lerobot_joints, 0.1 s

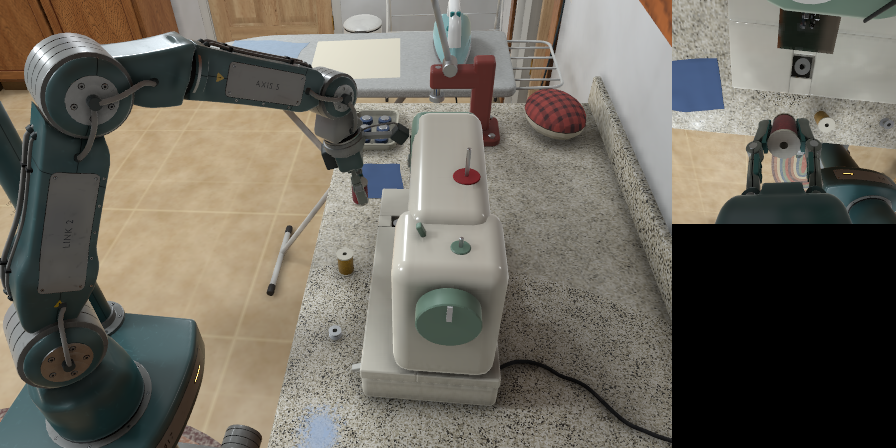R joints -46 20 98 -8 52 40, 405 365 123, 20 4 -98, 18 -98 -1, 28. Camera 543 -401 736, -18 73 -66, 98 17 -8
{"j1.pos": -45.8, "j2.pos": 20.1, "j3.pos": 98.2, "j4.pos": -8.2, "j5.pos": 51.9, "j6.pos": 39.8, "grip.pos": 39}

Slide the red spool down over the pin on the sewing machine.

{"j1.pos": -44.0, "j2.pos": 17.0, "j3.pos": 94.4, "j4.pos": -7.0, "j5.pos": 58.5, "j6.pos": 35.6, "grip.pos": 26}
